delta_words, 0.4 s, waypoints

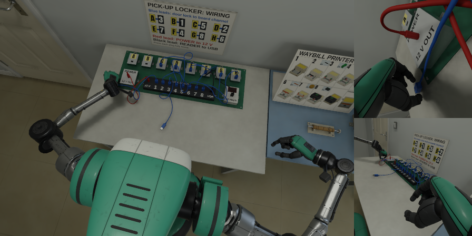R 413 839 146, -56 83 1, -40 -29 87, 12, tips 15 28 124, 15 66 126, 6 44 74, -10 40 66, -21 39 60. L -382 1038 558, -53 84 9, -18 0 -98, 17, tips 15 -24 125, 15 -69 126, 6 -43 74, -10 -40 66, -22 -39 59. Base. Camera 1061, 0 95 32, 100 0 0

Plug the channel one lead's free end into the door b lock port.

R right 0 close 1t500500500i500500499m500500500r500501499l500500500 L left 2 down 6 away 1 tipaway 0t500500500i500500500m500500499r500500500l500500500 B500500500
